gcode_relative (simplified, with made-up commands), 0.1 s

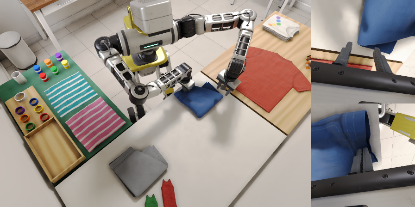R 228 163 18, -5 13 -99, -92 -40 0, 2. L 354 329 102, -5 -2 -100, -92 -40 5, 50. Base. Camera 862 -205 1061, -49 14 -86, 32 95 -3

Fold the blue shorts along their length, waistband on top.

T1 G91 G1 X0.0 Y0.0 Z0.0 A0.0 B0.0 C0.0 S6.0
